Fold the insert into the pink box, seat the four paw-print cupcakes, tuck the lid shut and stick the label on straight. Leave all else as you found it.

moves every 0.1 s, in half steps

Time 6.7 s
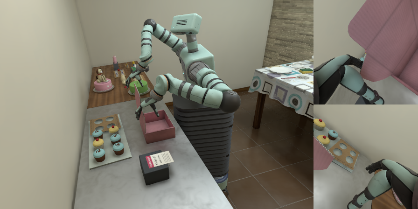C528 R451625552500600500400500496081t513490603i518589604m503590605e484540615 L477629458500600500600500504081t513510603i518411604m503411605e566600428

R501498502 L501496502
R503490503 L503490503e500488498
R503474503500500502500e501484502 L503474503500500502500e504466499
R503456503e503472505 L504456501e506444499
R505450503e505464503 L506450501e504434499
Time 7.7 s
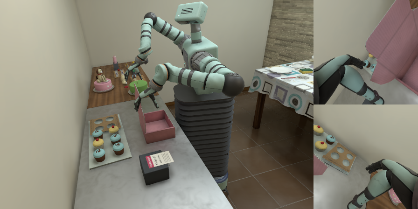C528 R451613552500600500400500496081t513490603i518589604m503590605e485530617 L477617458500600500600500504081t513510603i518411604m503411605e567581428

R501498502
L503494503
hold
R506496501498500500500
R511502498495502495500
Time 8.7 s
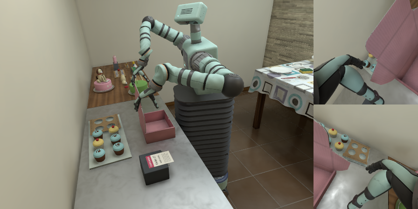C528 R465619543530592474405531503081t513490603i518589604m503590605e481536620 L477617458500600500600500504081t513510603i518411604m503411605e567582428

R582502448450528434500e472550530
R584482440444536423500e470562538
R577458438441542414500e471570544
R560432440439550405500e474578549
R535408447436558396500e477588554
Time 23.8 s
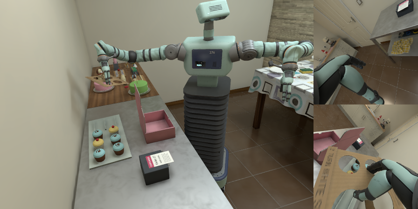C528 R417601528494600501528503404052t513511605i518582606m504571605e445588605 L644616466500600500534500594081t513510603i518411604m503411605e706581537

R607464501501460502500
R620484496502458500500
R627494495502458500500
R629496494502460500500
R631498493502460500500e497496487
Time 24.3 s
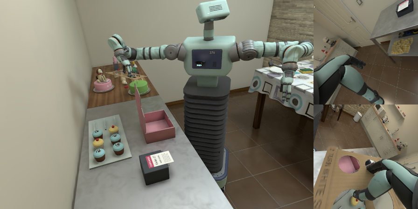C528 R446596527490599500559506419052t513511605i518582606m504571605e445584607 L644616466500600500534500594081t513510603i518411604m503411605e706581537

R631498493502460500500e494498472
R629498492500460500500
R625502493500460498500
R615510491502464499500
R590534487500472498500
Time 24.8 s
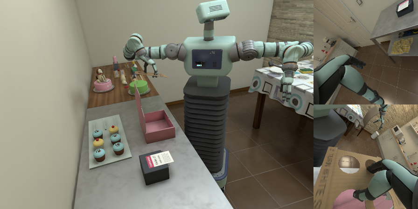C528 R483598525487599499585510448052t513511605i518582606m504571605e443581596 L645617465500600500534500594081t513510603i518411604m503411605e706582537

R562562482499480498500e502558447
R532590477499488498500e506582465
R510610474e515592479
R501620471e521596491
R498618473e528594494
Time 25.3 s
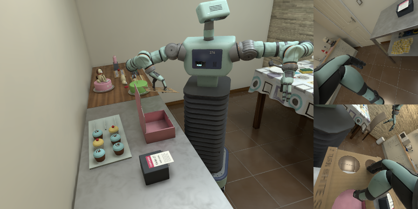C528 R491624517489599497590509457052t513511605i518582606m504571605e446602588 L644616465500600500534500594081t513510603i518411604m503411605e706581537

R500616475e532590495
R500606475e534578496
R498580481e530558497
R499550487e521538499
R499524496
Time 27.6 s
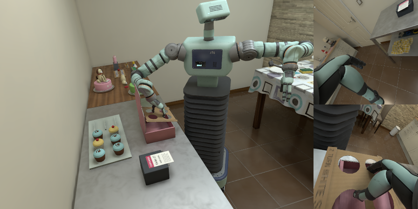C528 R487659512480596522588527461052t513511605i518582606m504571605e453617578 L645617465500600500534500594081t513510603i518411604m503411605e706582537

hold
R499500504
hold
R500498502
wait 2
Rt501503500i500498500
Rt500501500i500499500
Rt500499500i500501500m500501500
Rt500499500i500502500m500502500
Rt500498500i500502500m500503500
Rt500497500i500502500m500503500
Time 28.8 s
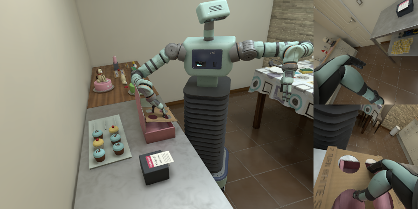C528 R487659512480596522588527461055t513510605i518584606m504572605e453618578 L645617465500600500534500594081t513510603i518411604m503411605e706582537

Rt500492500i500503499m500507500
Rt500488500i500503499m500509500
Ri500504499
Rt500493500
hold
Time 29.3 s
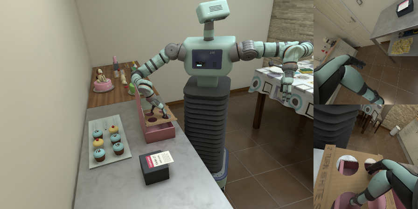C528 R486659512480596522588527461076t513497605i518588605m504582605e453618578 L645617465500600500534500594081t513510603i518411604m503411605e706582538

R500496502
R500494502i500499501
R500486502i500497501
R500474502i500496501
R500460502i500497501e494482492
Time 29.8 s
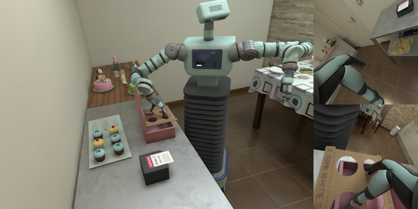C528 R486656512480596522588527461075t513496605i518584606m504582605e452616578 L645617465500600500534500594081t513510603i518411604m503411605e706582538

R500450502i500499500e492476492
R500454502
R501464502i500500499
R500480502
R500492502
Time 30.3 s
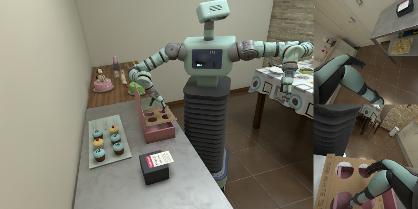C528 R487646512480596521588527461074t513496605i518583606m504582605e450610576 L645617465500600500534500594081t513510603i518411604m503411605e707581538

hold
hold
hold
B500504492
B500510478
B500517463
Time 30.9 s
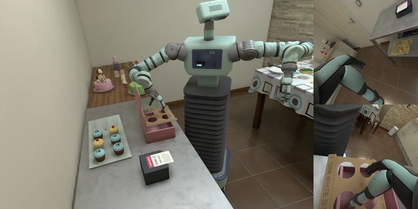C528 R486646513481596522587527459074t513496605i518583605m504582605e452610579 L643616464500600500535500593081t513510603i518411604m503411605e707582533

B500524451
B501529440
B501531433
B501532430
B501533431
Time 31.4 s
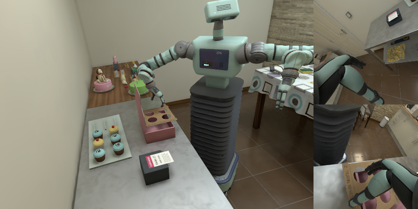C528 R488646530486596526575527440074t513496605i518583605m504582605e468610602 L628617445500600500557500582081t513510603i518411604m503411605e706581499

B501531435
B501527442
B500522452
B500516465
R499498506500500500500 B500509481
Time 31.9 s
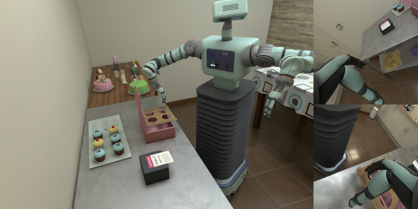C528 R492646544492596528561527426074t513496605i518583605m504582605e487610618 L613617432500600501572500569081t513510603i518411604m503411605e700581469

B501504491
B504503487
B510506474
B515510459
B519513447
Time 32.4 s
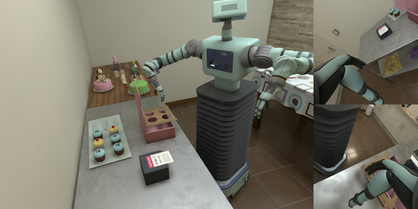C528 R490646549494596528556527422074t513496605i518583605m504582605e492610623 L603616430500600500577500564081t513510603i518411604m503411605e690581456

R499498494 B523514438
B525516432
B526516429
B525516430
B523515435
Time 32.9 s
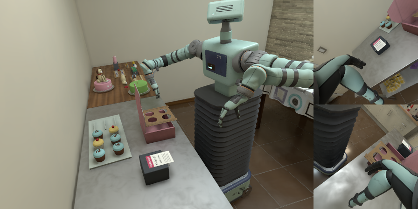C528 R484646564502596530533527410074t513496605i518583605m504582605e505610635 L560617418500600500591500541081t513510603i518411604m503411605e655581423

B521513442
B517511453
B512508466
B506505481
hold
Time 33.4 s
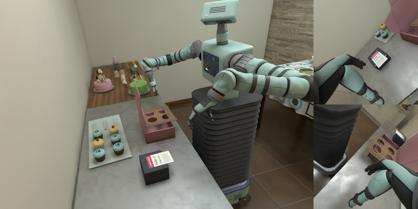C528 R482646573506595529518527406074t513496605i518583605m504582605e515610641 L535617417500600500597499526081t513510603i518411604m503411605e630582408

hold
hold
hold
hold
hold
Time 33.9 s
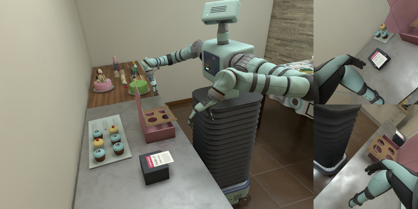C528 R483646574506596529518527405074t513496605i518583605m504582605e515610641 L535617418500600500597500526081t513510603i518411604m503411605e630581408

hold
hold
R503498495496504501500i500497500m500498500 L496504518500506502500t500498501i500502501m500502500
R502500484491508502500t500506500i500492500m500493500 L485514536501512506500t500493501i500507501m500508500
R503502472485512505500t500510500i500488500m500488500 L471526559502522511500t500489501i500511501m500512500
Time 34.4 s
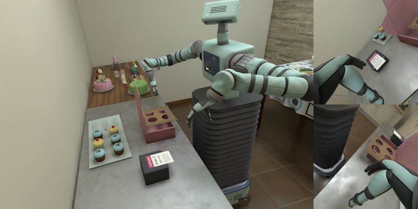C528 R483646572507596526515525404070t513497605i518579605m504580605e516611641 L533618421498600500598502522081t513508604i518414605m503413605e628581408

R505504460478516507500t500509499i500488500m500488500 L460536579503532513500t500487500i500512500m500512500
R505504454473518508500t500508499i500488500m500488500 L455542592505536515500t500488500i500511500m500512500
R505504454473520508500t500509500i500493500 L454544596506536518500t500488500i500511500m500512500e431480486
R507506452474520506500t500511500i500495500m500495500e516526494 L455544594506536518500t500487500i500512500m500512500e432536484
R507506452474520506500t500503500i500497500e531556481 L455542594504536517500t500495500i500501500m500501500e435604488
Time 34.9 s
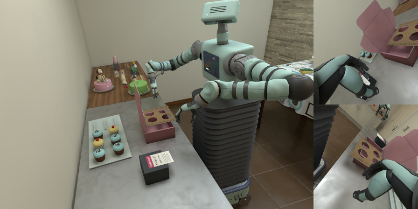C528 R484648559503600502497502400039t513512605i518564605m504564605e521621639 L521630445486599506598515490043t513488605i518433606m504433605e614581404

R506504450473522508500t500499500i500499500e540574469 L452544597504538517500t500501500i500501500m500501500e430636502
R506506450471522508500t500503500i500498500m500498500 L451546601504540517500t500497500i500504500m500505500e428634518
R508506450471520508500t501512498i500493499m500496499 L450546603506540518500m500505500e427620530
R508506450471520508500t500501500i500499500m500499500 L449546603506540518500m500504500
R505506452473522508500t500501500 L451546599504538517500t501489498i500508498m500504499
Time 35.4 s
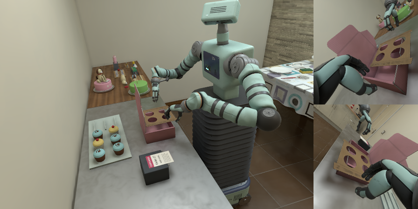C528 R485651544495597477478476405027t513520604i518558605m504561605e532639630 L506644472474595517585531457033t513484605i518438606m504438605e594613408

R507504454475520508500 L455542594505536515500t500499500i500501500m500501500
R506504465480514507500 L464532574503528513500
R506502477486510505500 L476520548502518509500
R505500487493506502500 L490510526501510504500
L498502510
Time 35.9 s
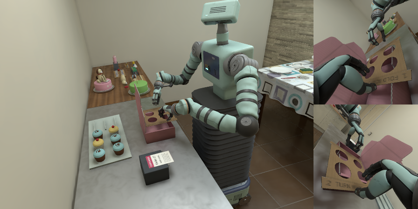C528 R485652535486592463468461414031t513518604i518561605m504561605e541647623 L498652489470592525570539441031t513482605i518439606m504439605e582623416

hold
hold
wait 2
L502494500
L504494501
hold
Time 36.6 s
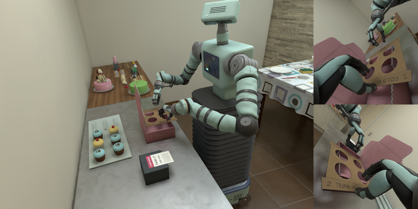C528 R485652535486592463468461414031t513518604i518561605m504561605e541648623 L498652489470592525570539440031t513483605i518439606m504439605e582623416

hold
R498512501498496500500t500498500i500502500m500501500 L497512503501502502500t500501500i500498500m500499500
R494528501496492501500t500497500i500503500m500502500e510504494 L495530505503504505500t500503500i500497500m500497500
R491534496496490501500 L492536506503506505500t500502500
R494532490496488501500i500501500 L491532510501506502500
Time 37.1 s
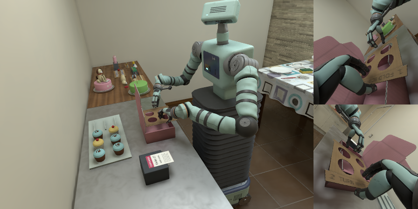C528 R484657534488591460473458413035t513516604i518563605m504563605e542648622 L496657490469591528567542439035t513484605i518437606m504437605e582625417

R500518484502490500500 L491518519499506498500
R503502478511492498500 L492502523492508492500
R503492478524492493500 L491492520482508481500
R500488484539492491500 L490488516472508473500
R499488485546488490500 L490488514466512469500
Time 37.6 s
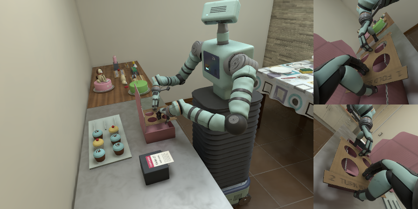C528 R484659529494597475479475405040t512511605i518564605m504563605e530644618 L494659494482597518567525430039t512488605i518436606m504437605e569621419

R500490484546486490500t501504500 L490488514464514469500
R500492484545488492500t501509499i500496499m500499500e421450454 L492488517466512469500i500502500
R502494482543492492500t502518498i500492499m500497500e432456449 L494492517468508472500t502487498i500506499m500503499
R506498485534506494500t502527494i500486497m500494498 L498496518475494477500t502480497i500509498m500505499
R507500489524524495500t502528493i500486497m500494498 L501498515481476483500t502477496i500510498m500506499
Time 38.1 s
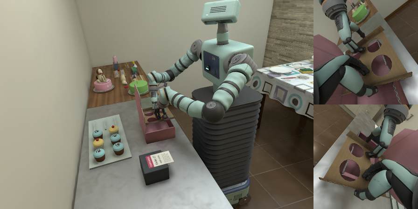C528 R484657527502599513485513402027t513517604i517555604m504559604e511631608 L493658497508599490564487425032t512486604i517443604m504439604e548609426

R510500492515538495500t501515497i500495499m500498500 L503498513488462489500t502485497i500505499m500503500
R512498493507546496500i500500501m500497501 L505498512493454494500t502490498i500502500m500503500
R512496493500548498500t502502501i500504502m500499502 L508498510499450498500t502496500i500498501m500501501
R514498495498550501500t502499501i500504502m500501502 L508498510503450503500t502500500i500497501m500499501e500514508
R514500495492548506500t503498501i500504501 L508498510506454510500t502501501i500497501m500498501
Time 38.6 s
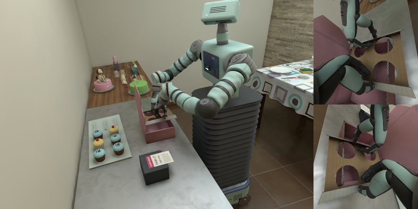C528 R486657525510598518451521415015t510526603i517551604m504554604e510631606 L494658499518598490586479454019t511478603i517447604m504444604e544608429

R513502497487542509500t504498501 L508500508505458514500t503502501i500496501m500497501
R511504497485532511500t504501501m500500501 L508502508506466518500t503503501i500494501m500495501
R511506498485524513500i500499500m500498500 L507504506506474520500i501492501m500494501
R508506500487516511500t507494501i500508501m500507500 L505506503505484515500t503502500
R506506499 L504504501502494509500m500497500
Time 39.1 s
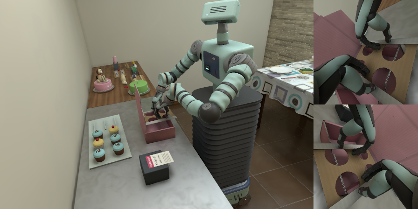C528 R488657524504600503426505433020t507523604i517555605m504556605e516636608 L494658501505600499598495483029t510482604i518441605m504439605e547613430

R502504500500500500500 L502502500500502500500t502502500
R500504500505492495500m500503500 L498502500498508493500i500498500
R498502501511480488500t503496501i500502500 L497500497496520483500
R495500503516468483500e472476487 L497498495493532476500
R493500504516460485500 L496498493493542480500
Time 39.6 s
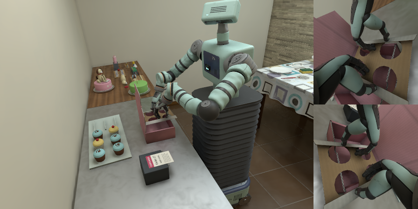C528 R487657524509599511436515425033t513517605i517562605m504563605e512633606 L494657500514599495594485469034t512484604i518438605m504437605e545609430

R492500506513454491500t500499500 L496498491495546486500
R493498513505454497500t500507499i500494500m500493500 L499496485499544496500t500496500i500506500m500506500
R494496517498460500500i500491500m500491500 L502494482501540502500
R497486520486480505500t500506500 L506484483509520513500
R502474519477500511500t500497500i500504500m500505500 L510472486516500520500t500503500i500495500m500495500
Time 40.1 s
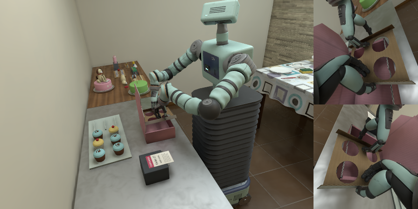C528 R485656527507598517466519408022t513521604i518556605m504556605e510630610 L493656497514598488577482439026t512481604i518443605m504442605e548607425

R504468517475514510500t500493500i500509500m500509500e535524533 L513468489515486522500
R505470512479518509500 L512472493512482517500
R503484505488512505500 L507484498508488510500
R500496502m500501500
hold
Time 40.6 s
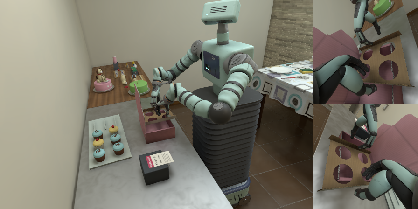C528 R485651530500600500456500410036t512515604i518564605m504564605e516634615 L495650495500600500584500446035t512484604i518437605m504437605e555608420

L500498500
R504496501 Le503510503
Le513544515
Le522578530
L501498502e527592543
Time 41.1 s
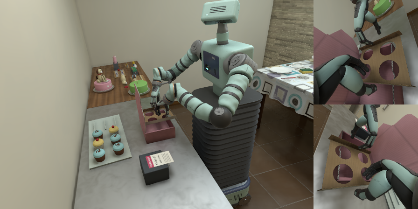C528 R485650530500600500456500410036t512515604i518564605m504564605e516634615 L495650495500600500584500446035t512485604i518437605m504436605e558617424

Le528592556
Le527590566
Le526586578
Le524578588
L502498500e516548563
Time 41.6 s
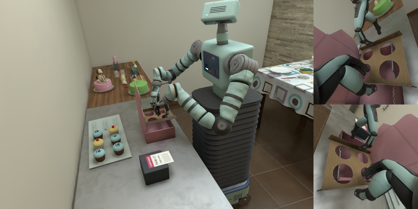C528 R485651530500600500456500410036t512515604i518564605m504564605e516634615 L495650495500600500584500446035t512485604i518437605m504436605e565641443

Le506518526
hold
hold
Rt500496500i500504500m500504500 L509492488500498500500t500504500i500496500m500496500
Rt500490500i500510500m500510500 L517486471t500510500i500490500m500490500
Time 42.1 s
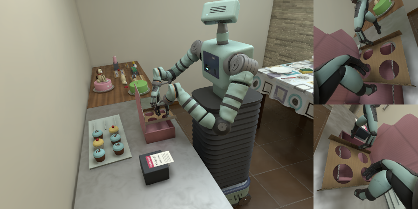C528 R485651530500600500456500410038t512514604i518565605m504565605e516634615 L495650494500600500585500447037t512485604i518436605m504436605e566643445

Rt500485500i500514500m500514500 L527476449500496500500t500515500i500485500m500486500
R503498495500502500500t500485500i500515500m500515500 L534470428500494500500t500516500i500485500m500485500
R503498478500504500500 L538468419500494500500e542482446
R505498460500508500500m500505500 L540466419500494500500e545480449
R508500440500512500500i500501500 L533472430e537480456
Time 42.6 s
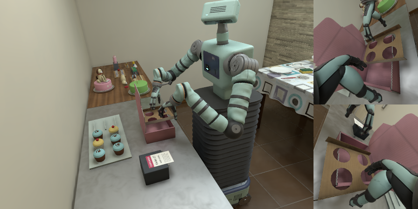C528 R485651525500600500453500412073t512497604i518583605m504582605e515634611 L504643475499600500587501451073t512504604i518418605m503418605e577639432

R510500426500514500500 L525478448500496500500e528482468
R507498438500514500500 L513486472e514490483
R504496458500510502500 L506494491
R505498481
L501496502
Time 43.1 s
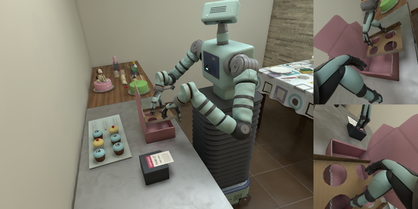C528 R486651511500600501445501417074t512496604i518583605m504583605e513635597 L507640467499600500588501453074t512504604i518418605m503418605e581636427

hold
hold
R500508502
R500522502
R501532502
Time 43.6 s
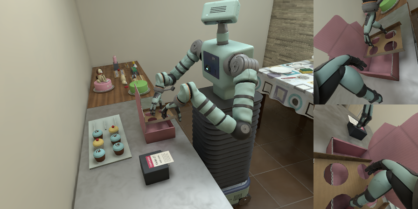C528 R487654511500600500445500417074t512496604i518583605m504583605e514636598 L507640467500600500588501453074t512504604i518418605m503418605e581636427

R501534504
R501524504
R501512502
R502504500
R502500500
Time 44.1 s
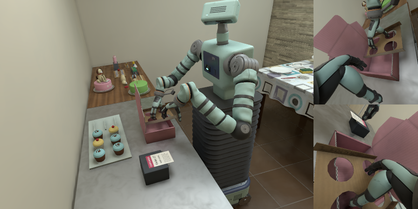C528 R486660511500600500445500417074t512496604i518583605m504583605e516639599 L507640468500600500588501453074t512504604i518418605m503418605e581636427

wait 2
Rt500506500i500495500m500495500
hold
Rt500506500i500496500m500495500
Rt500506500i500496500m500495500
Rt500506500i500495500m500495500
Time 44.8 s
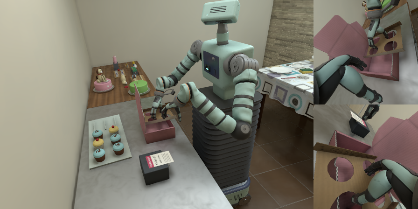C528 R486660511500600500445500417061t512503604i518577605m504577605e516639599 L507640468500600500588501453074t512504604i518418605m503418605e581636427

Rt500506500m500495500
Rt500502500i500499500m500500499
Rt500507500i500498500m500499499
hold
Ri500496500m500498500
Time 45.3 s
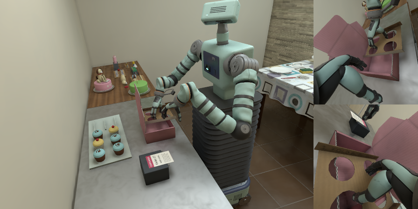C528 R486660511500600500445500417056t512506604i518575605m504575605e516639599 L507640468500600500588501453074t512504604i518418605m503418605e581636427

Ri500495500m500497500
Rt501506500
hold
R501492502 L501496502502498499500
R503484503t500506500i500496500m500498500 L501492502509496496500
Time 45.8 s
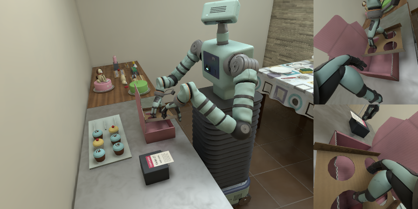C528 R486660511500600500445500417052t513508604i518573605m504573605e516638599 L507640468500600501588500453074t512504604i518418605m503418605e581636427

R505468503496500499500 L501490502518490494500
R511446505494500499500 L501486502529484491500
R515436506486498499500 L500484502536480488500
R515440508474496498500 L500482502540476487500e511510507
R514454510462494495500 L501482502540476487500e514514512
